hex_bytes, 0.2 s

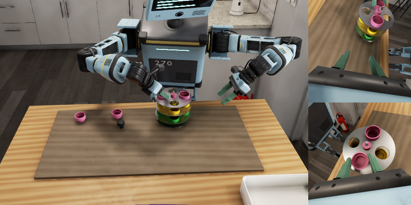R 33 766 1174, 52 75 40, 60 1 -80, 49. L 300 765 1140, -67 74 -3, -5 -1 100, 58. Base. Camera 920, 0 57 82, 100 1 0

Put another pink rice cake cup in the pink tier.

7F780080780481F8046A4800800800800800800783800800800
